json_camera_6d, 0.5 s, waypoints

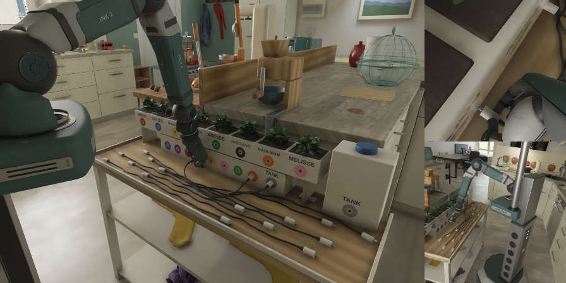R -72 74 1050, -31 45 84, 64 75 -17, 1, tips 18 36 106, 18 58 108, 7 45 63. Base. Camera 504, -1 -92 -39
{"arm": {"position": [-0.072, 0.074, 1.050], "rotation": [0.707, -0.478, 0.522, 0.636, 0.752, -0.173], "gripper": 0.001, "thumb": [0.018, 0.036, 0.106], "index": [0.018, 0.058, 0.108], "middle": [0.007, 0.045, 0.063]}, "base": [0.000, 0.000, 0.000]}

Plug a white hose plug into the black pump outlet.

{"arm": {"position": [-0.067, 0.071, 1.054], "rotation": [0.707, -0.481, 0.518, 0.639, 0.750, -0.174], "gripper": 0.000, "thumb": [0.022, 0.063, 0.085], "index": [0.026, 0.031, 0.085], "middle": [0.007, 0.045, 0.063]}, "base": [0.000, 0.000, 0.000]}
